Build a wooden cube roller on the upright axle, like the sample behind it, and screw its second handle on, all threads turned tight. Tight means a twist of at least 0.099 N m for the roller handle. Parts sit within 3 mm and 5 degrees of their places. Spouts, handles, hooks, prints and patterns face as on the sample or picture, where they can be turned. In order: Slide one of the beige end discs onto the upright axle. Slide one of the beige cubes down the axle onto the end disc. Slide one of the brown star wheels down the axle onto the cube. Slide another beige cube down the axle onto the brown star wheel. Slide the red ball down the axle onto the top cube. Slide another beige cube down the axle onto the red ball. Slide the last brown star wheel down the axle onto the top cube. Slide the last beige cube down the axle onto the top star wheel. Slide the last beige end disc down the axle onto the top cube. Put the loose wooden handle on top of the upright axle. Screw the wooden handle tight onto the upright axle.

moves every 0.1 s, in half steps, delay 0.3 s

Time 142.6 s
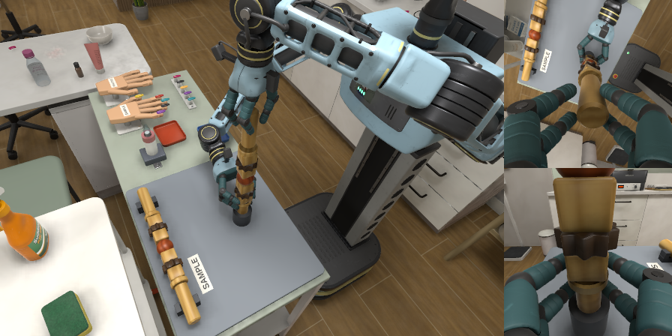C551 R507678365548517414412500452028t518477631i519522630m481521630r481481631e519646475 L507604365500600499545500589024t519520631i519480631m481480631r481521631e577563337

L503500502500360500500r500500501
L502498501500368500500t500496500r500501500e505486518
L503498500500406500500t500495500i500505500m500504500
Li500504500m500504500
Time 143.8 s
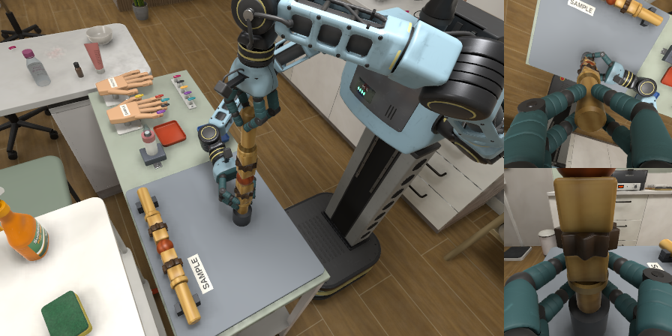C551 R507678365548517414412500452028t519477631i519522630m481521630r481481631e519646475 L507604365500600499423500564000t519509629i519495628m481488630r481516630e579559340

L503498500500638500500t500496499i500505498m500511496r500489496
L504498501500640500500t500495498i500507496m500512494r500487495
Ri499455468m499455468r499544470 L504498501500640500500i500507496m500513494e490518490
L504498501498640499500
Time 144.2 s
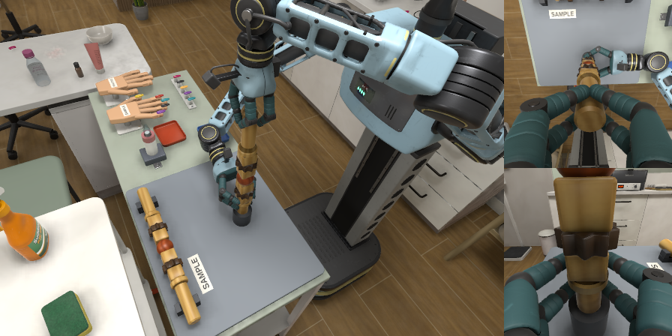C551 R507678365548517414412500452028t518477631i519522630m481521630r481481631e519646475 L506604365500600500484500599000t519509629i519495628m481488630r481516630e578561338

L504498501500640500500
L503498500500640500500i500507497e489518495
L503498500500640500500m500512495
L503498500500640500500
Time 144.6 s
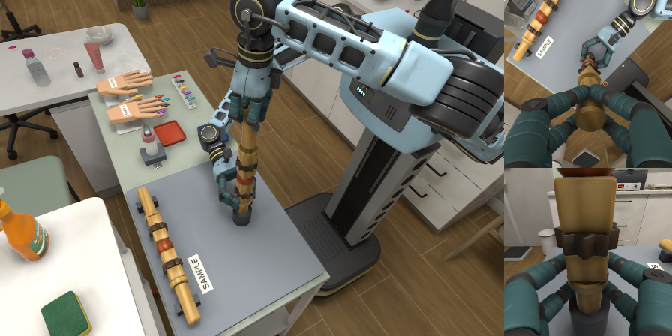C551 R507678365548517414412500452028t518477631i519522630m481521630r481481631e519646475 L507604365500600500561500579000t519508629i519495628m481488630r481516630e576565336

L503498502498640499500e492516497
L504498501498640499500
L504498501498640499500
L504498501500640500500e492514497
